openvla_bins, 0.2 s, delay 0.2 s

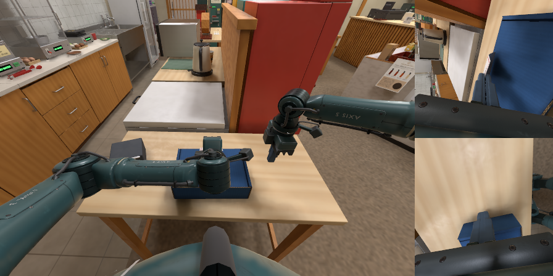R 216 68 545, -1 75 66, -1 66 -75, 0. L 12 40 519, 0 -14 99, 0 99 14, 0. Base. Camera 534, 0 -75 -66

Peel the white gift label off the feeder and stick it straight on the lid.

128 128 128 128 128 128 0 128 146 129 128 128 128 0 128 128 128
